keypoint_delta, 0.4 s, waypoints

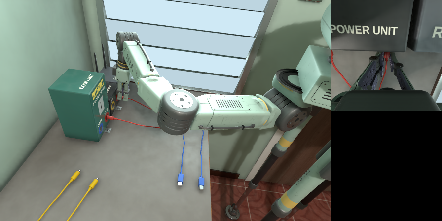R -142 545 714, -11 99 0, 10 1 99, 13. Base. Camera 597, 5 65 75, 100 -8 0

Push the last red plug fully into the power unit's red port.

R497501501501501512498501486 B500500500
